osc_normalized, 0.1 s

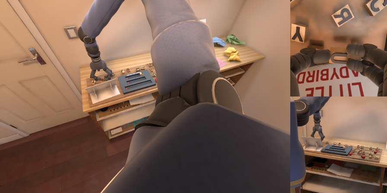R 739 -492 64, 1 1 -100, -71 -70 -2, 26, tips 0 -25 159, 15 22 159, -15 25 160. Base. Head -59 51. Camera 97 -73 708, 32 -54 -78, -86 -52 0

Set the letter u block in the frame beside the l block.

[-0.059, -0.015, 0.130, 0.001, -0.004, -0.222, 0.85, 0.000, 0.000, 0.000, 0.000, 0.000, 0.000, 0.000, 0.000, 0.000, 0.000, 0.000, 0.000, 0.000, 0.000]
